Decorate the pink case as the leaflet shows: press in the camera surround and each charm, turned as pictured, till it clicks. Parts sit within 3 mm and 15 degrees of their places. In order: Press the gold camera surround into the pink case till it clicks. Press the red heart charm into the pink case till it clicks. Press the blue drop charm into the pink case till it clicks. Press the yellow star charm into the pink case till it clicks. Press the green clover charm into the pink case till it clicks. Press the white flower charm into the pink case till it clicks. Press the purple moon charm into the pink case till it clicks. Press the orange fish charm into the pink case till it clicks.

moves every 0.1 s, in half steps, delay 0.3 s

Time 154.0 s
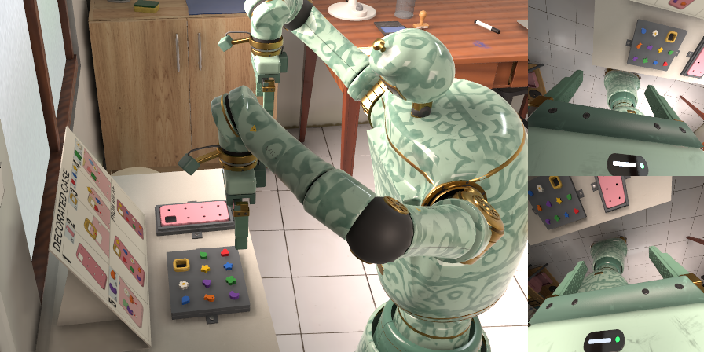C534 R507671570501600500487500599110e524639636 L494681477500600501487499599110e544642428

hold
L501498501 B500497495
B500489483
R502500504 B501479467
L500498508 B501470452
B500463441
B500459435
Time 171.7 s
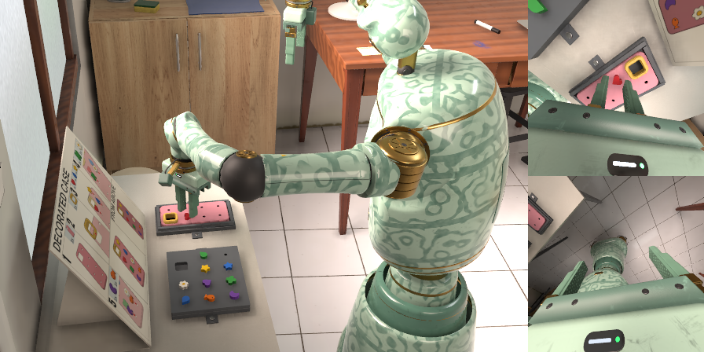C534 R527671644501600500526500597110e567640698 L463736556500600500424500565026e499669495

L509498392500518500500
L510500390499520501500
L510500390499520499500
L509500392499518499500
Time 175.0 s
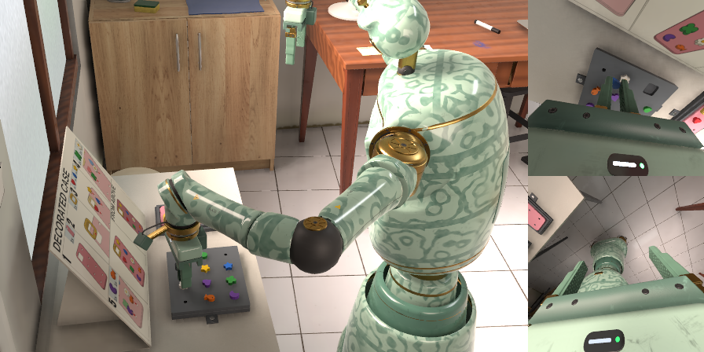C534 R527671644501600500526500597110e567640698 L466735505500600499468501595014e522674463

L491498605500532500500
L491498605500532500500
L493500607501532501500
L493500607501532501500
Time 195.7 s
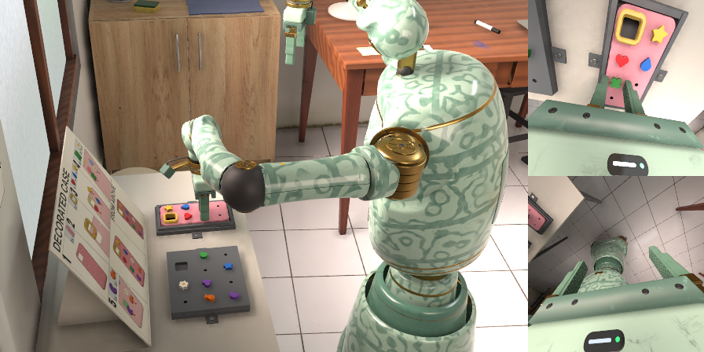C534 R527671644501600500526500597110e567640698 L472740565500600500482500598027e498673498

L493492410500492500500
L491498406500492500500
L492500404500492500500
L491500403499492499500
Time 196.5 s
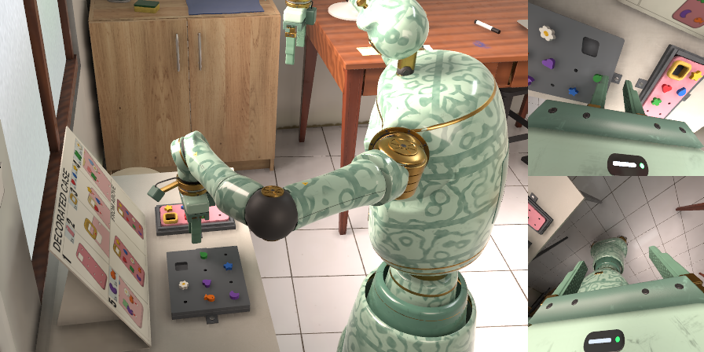C534 R527671644501600500526500597110e567640698 L468736531500600500472500596027e513673472

L492506420500494500500
L494512444497496500500
L498518466497496500500
L499514486
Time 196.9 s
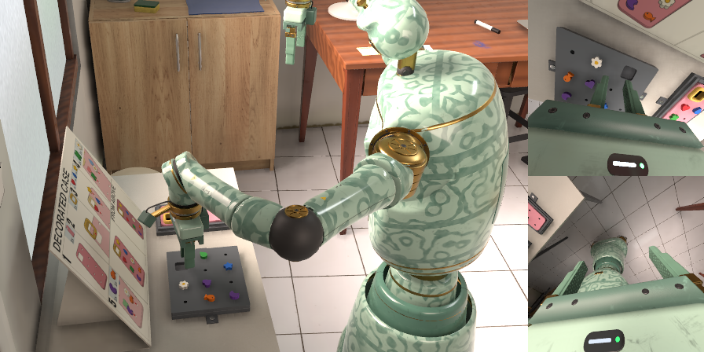C534 R527671644501600500526500597110e567640698 L467736509500600501466499594027e522676463

hold
hold
hold
L500508500
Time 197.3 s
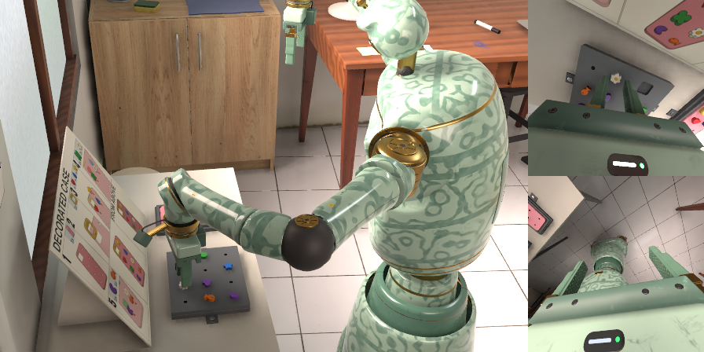C534 R527671644501600500526500597110e567640698 L466739504500600500465500594027e524677462

L499518499503500500500
L500518497
L501514499
hold
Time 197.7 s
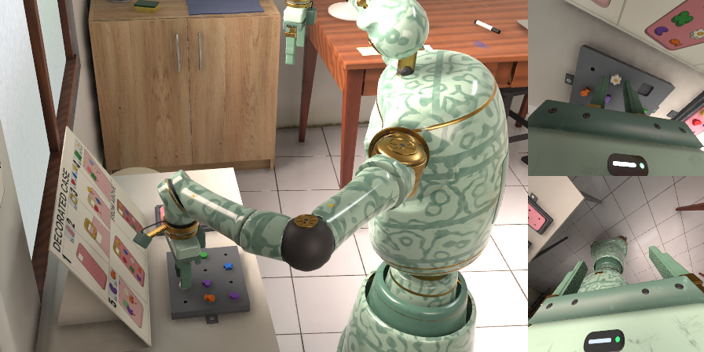C534 R527671644501600500526500597110e567640698 L466741504500600500465500594027e523677462

L501502501
hold
L500500500500500500473
hold
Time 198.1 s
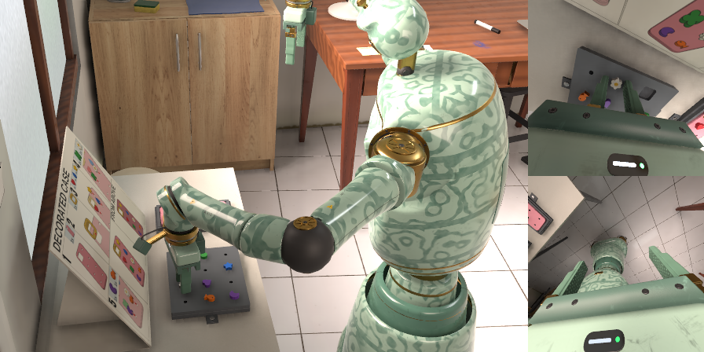C534 R527671644501600500526500597110e567640698 L466743504500600501465499594027e524678462

hold
hold
L503492500
L503480500
L502468515500502500500
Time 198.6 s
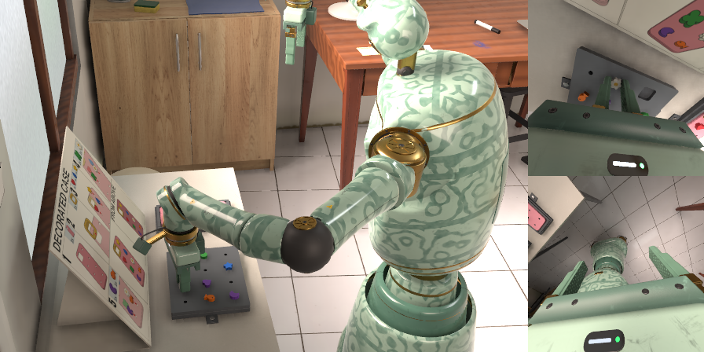C534 R527671644501600500526500597110e567640698 L466743504500600501465499593018e523678462

L504462544500504500500
L505470575499506499500e468478530
L506486597499508499500
L508496607500508500500
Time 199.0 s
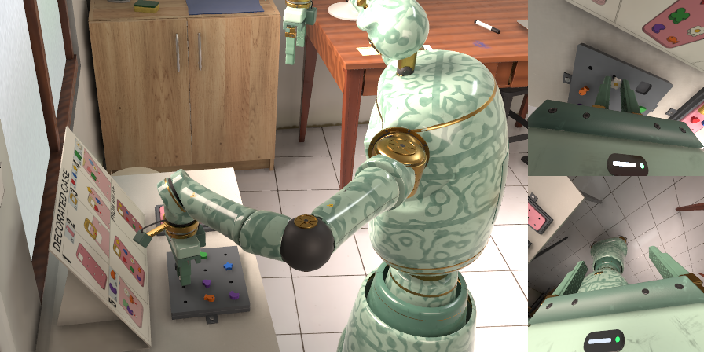C534 R527671643501600500526500597110e567640698 L466736511500600501466499594018e522676463

L510500609501508501500
L507498609501508501500
L507498609501508501500
L508498610501508501500
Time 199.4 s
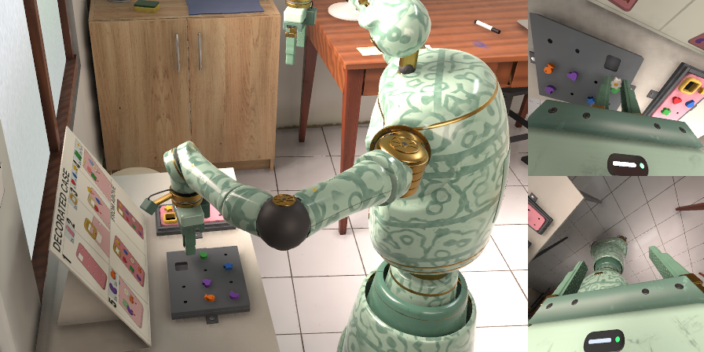C534 R527671644501600500526500597110e568639699 L467735531500600500471500596018e511673474

L508498610500508500500
L508500607501508499500
L508502602503508500500
L506508583501506501500
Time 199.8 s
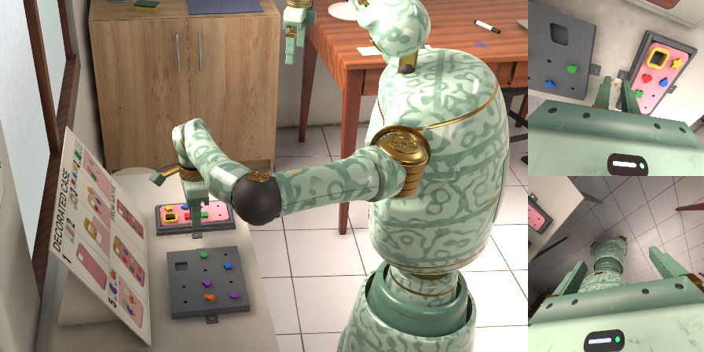C534 R527671644501600500526500597110e568639698 L468735555500600499477501597018e501672491

L506516556501504501500
L503518530
L502508510
hold
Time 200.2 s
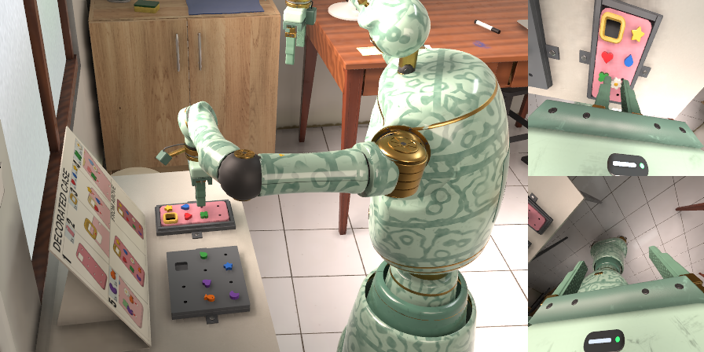C534 R527671644501600500526500597110e568639698 L470737573500600500482500598018e496673507

L500498500
hold
hold
L501502499500512500500
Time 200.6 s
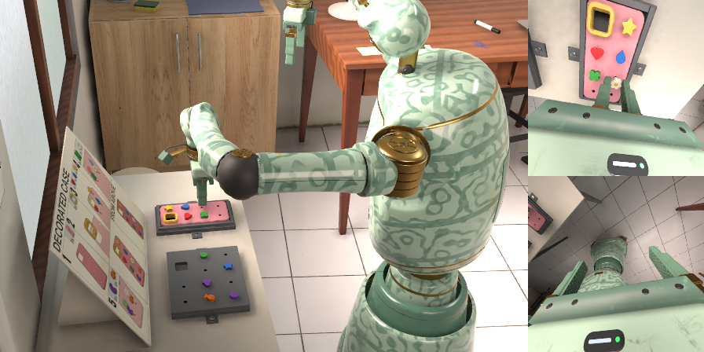C534 R527671644501600500526500597110e568639699 L470739574500600500482499598018e495673508

L500504497500522500500
L500504497500526500500
L501504499500526500500
L501504499499526501500
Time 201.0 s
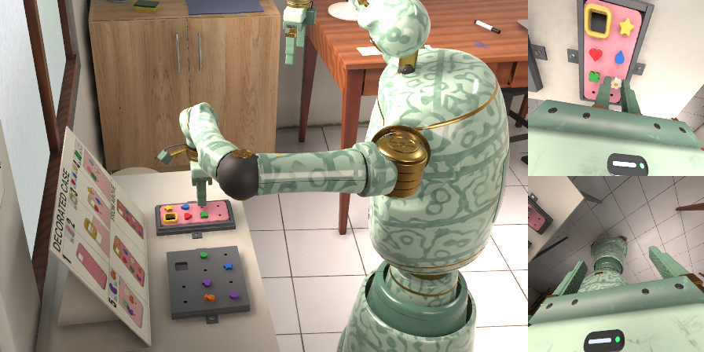C534 R527671644501600500526500597110e568639699 L469739574500600500490500600018e495674507

L501504499499524501500
L501508499500514500500
L500512500
L500512500
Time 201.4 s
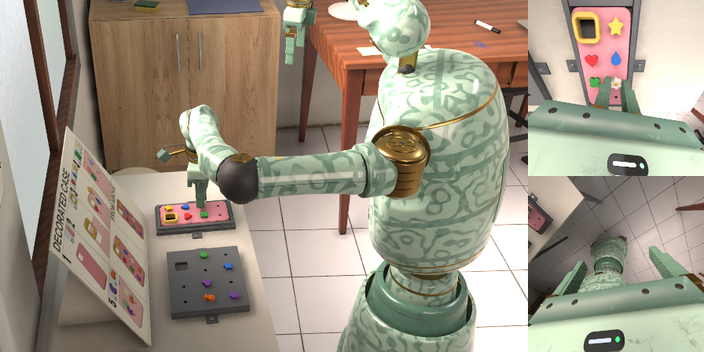C534 R527671644501600500526500597110e568639699 L469740574500600500509500600018e495676507

L500512500
L501518499
L501524499
hold
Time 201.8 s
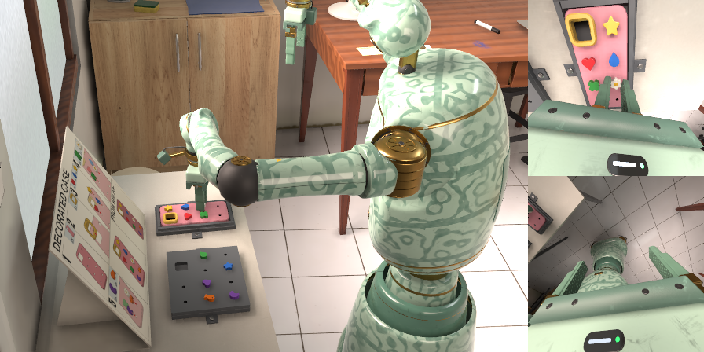C534 R527671644501600500526500597110e568639699 L469742574500600500511500599018e495677507

hold
L500514500
L500506500
L500500500
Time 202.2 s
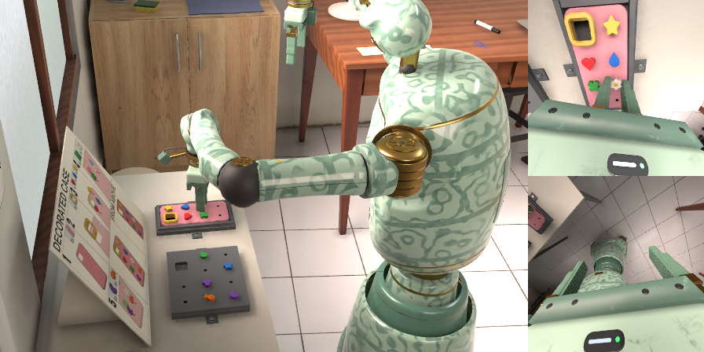C534 R527671644501600500525500597110e567639699 L469743574499600500511500599018e495678507

L501494499
L501492499
hold
hold
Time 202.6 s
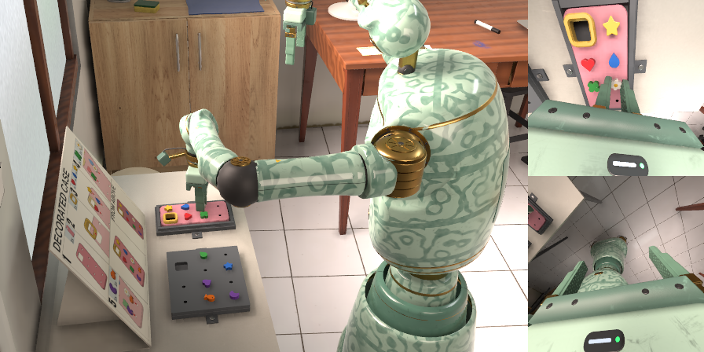C534 R527671644501600500526500597110e568639699 L469743574500600500511500599017e495678507

hold
L501502501
L501506501500502500510
L500504500500502500509
hold
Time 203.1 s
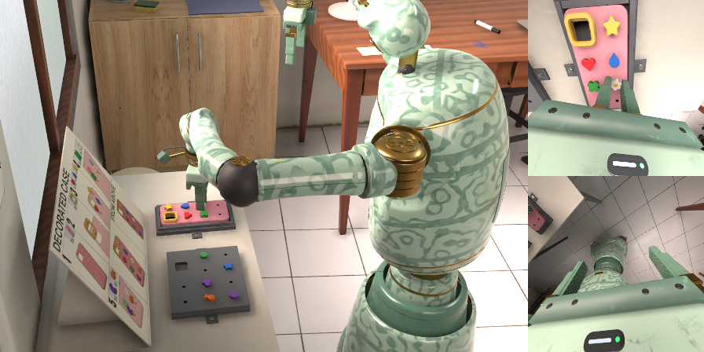C534 R527671644501600500526500597110e568639699 L469742574500600500511500599017e495677507

hold
L503498500
L503486500
L503474494
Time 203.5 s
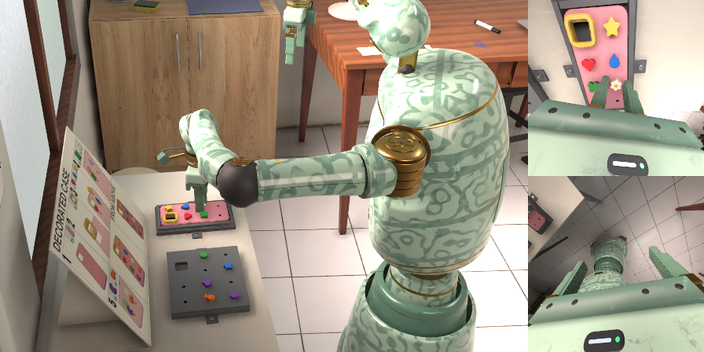C534 R527671644501600500526500597110e568639699 L469743574500600500512500599026e495678507

L508470470500504500500
L517472440500508500500
L525482415500510500500
L529492402500512500500
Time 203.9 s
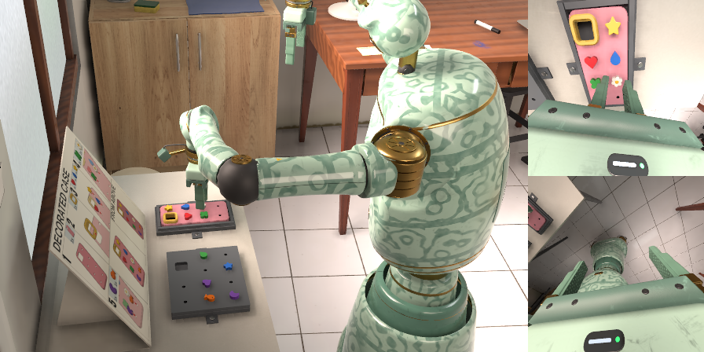C534 R527671644501600500526500597110e568639699 L470739571500600500513500599026e496675504

L530500398499512499500
L530500398499512499500
L532500396499512499500
L530500395499512499500
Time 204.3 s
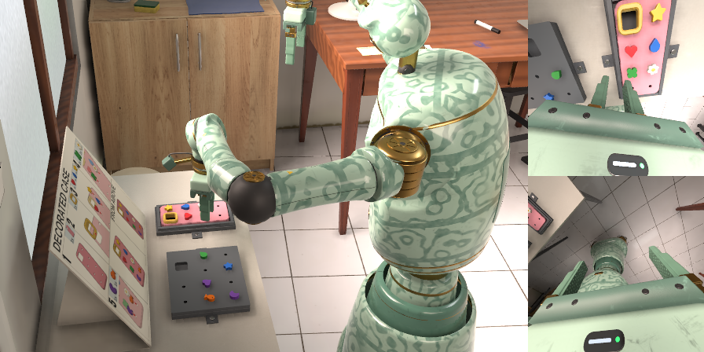C534 R527671644501600500526500597110e568639699 L477736549499600501522500597026e504675485

L530500395499512499500
L530500398499512499500
L530500398499512499500
L530500398499512499500
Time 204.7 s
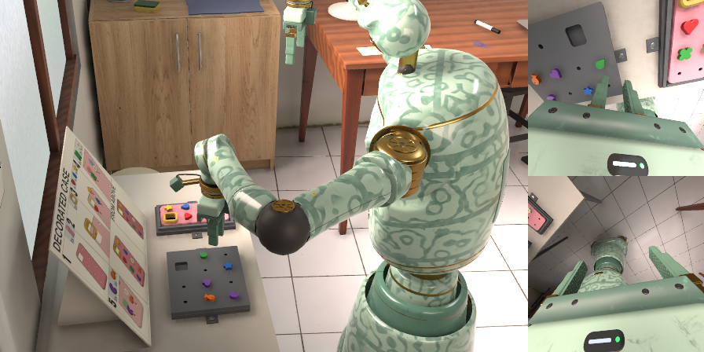C534 R527671644501600500526500597110e568639699 L483736530499600501530500595026e518676467

L530502398499512499500
L528506407499512499500
L521512432499508499500
L513516458499504499500
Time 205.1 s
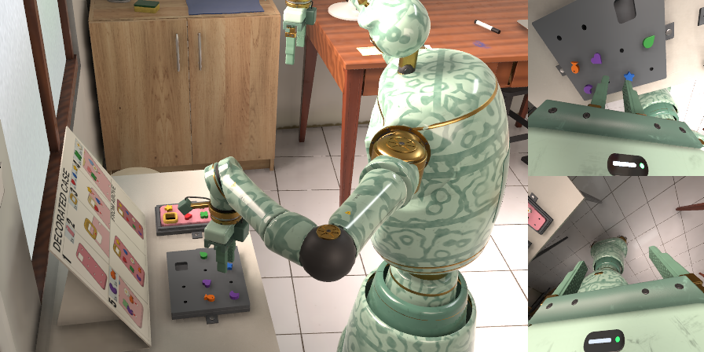C534 R527671644501600500526500597110e568639699 L490737505500600501540499592026e537678454

L506512481
L501504493
L500500497499500501500
hold
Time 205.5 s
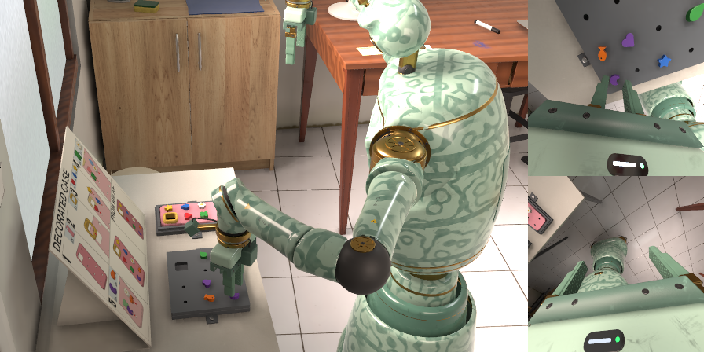C534 R527671644501600500526500597110e568639699 L492739498500600500542499591026e546678450

hold
L501506501
L503514503500502500500
L503516503
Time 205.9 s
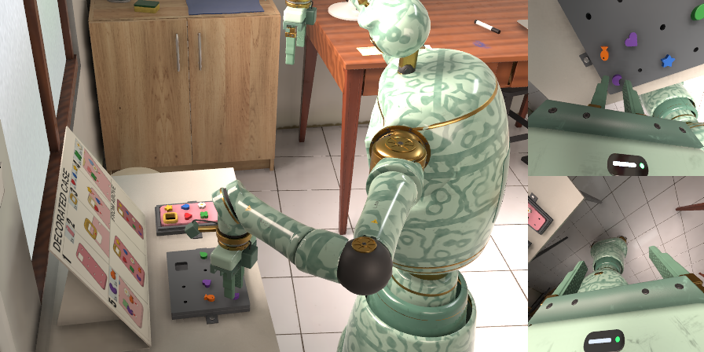C534 R527671644501600500526500597110e568639699 L492739497500600500542500591026e546678450

L501514501
hold
hold
hold
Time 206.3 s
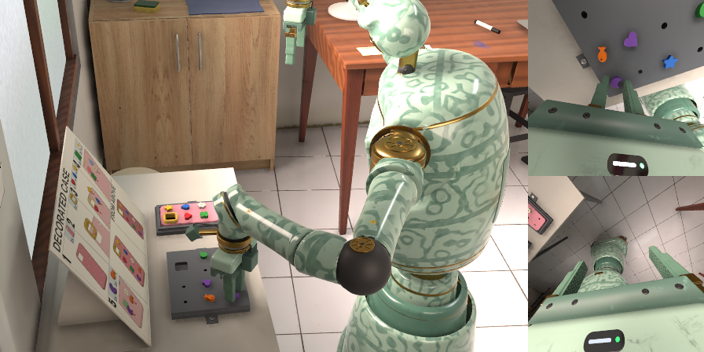C534 R527671644501600500526500597110e568639699 L493743498500600500543500590026e545678450

L501500499500500500474
hold
hold
hold
L500492500
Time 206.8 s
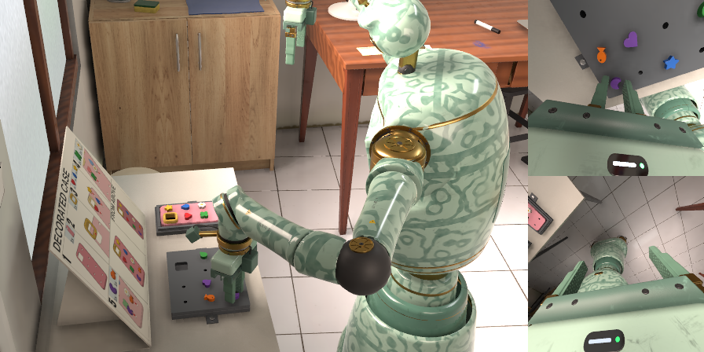C534 R527671644501600500526500597110e568639699 L493743498500600500543500590015e546678450

L500480500
L498470517500494500500
L495464544500484500500
L490470574500476500500
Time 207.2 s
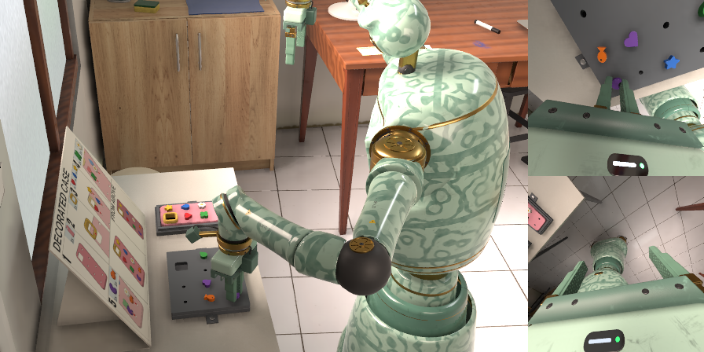C534 R527671644501600500526500597110e568639699 L492742498500600500543500590015e546678450

L485484594500472500500
L484496604501470499500e412492550
L486500608503470500500
L483498608501470501500
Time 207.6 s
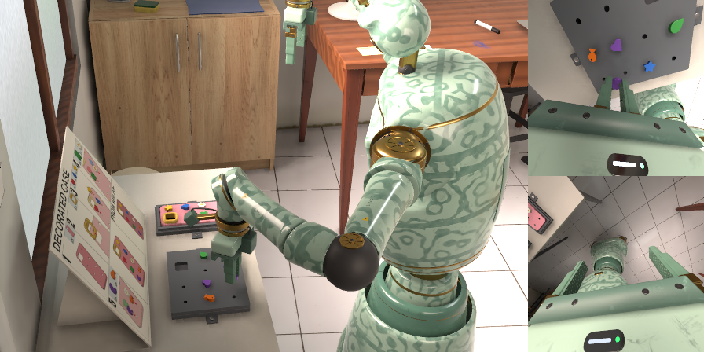C534 R527671644501600500526500597110e568639699 L491735509500600499531501595015e534678455

L484498610501470501500
L486498608501470501500
L484500607501470501500
L483500606501470501500
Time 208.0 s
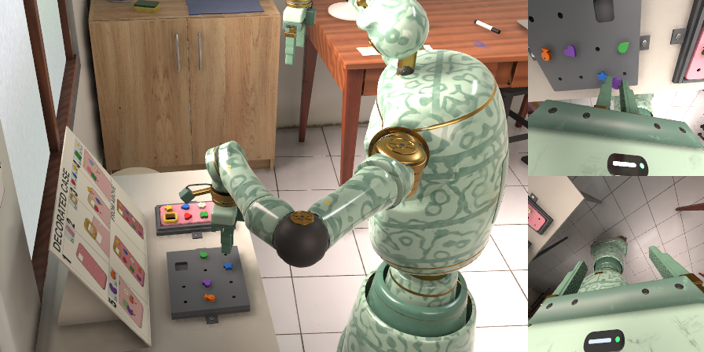C534 R527671644501600500526500597110e567640698 L487735533500600499509501600015e515675470

L485502603503472500500
L489508584503476500500
L492518557501482501500
L494518530501490501500
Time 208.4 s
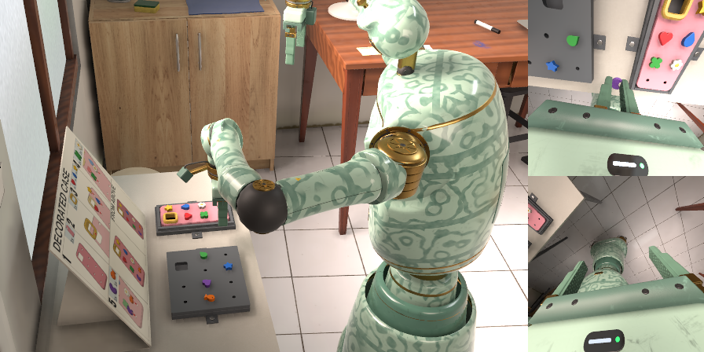C534 R527671644501600500526500597110e567640698 L483735556500600499486501599015e501673490

L499510510
hold
hold
hold
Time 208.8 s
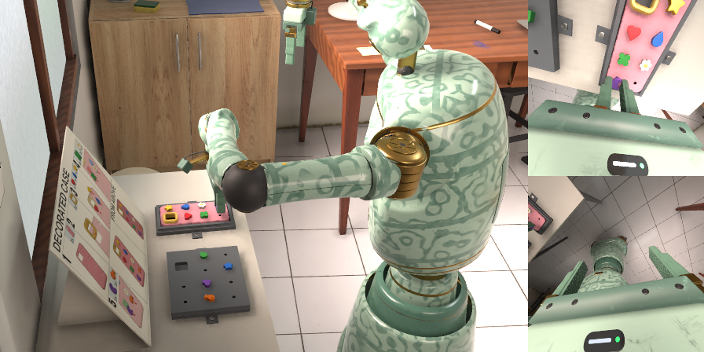C534 R527671644501600500525500597110e567640698 L481739566500600500475500597015e498674498

L499506499
L499512499
L500512500
L501512499
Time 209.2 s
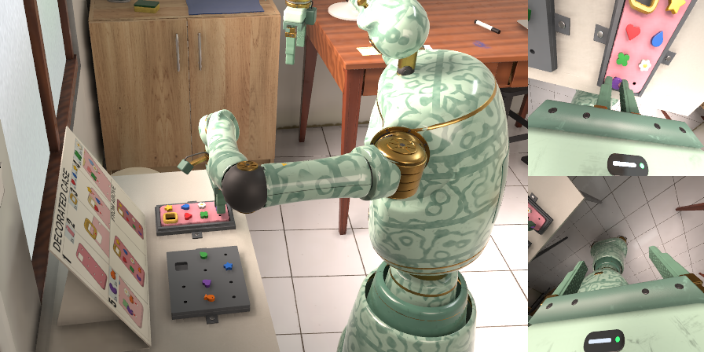C534 R527671644501600500526500597110e567640698 L481739566500600500475500597015e498674497

L501512499
L501516499
L500516500
L500522500
